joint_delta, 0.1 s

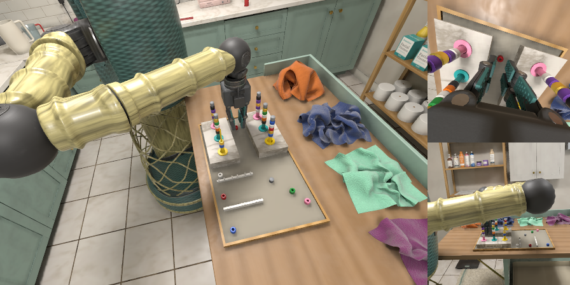R joints 97 10 85 120 93 83 -55, 461 186 882, 1 0 -100, 27 96 0, 21. Torso joints 563. Camera 932 -66 1383, -63 21 -75, 43 90 -11

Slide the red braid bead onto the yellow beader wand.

R480499490499476499502500 T504
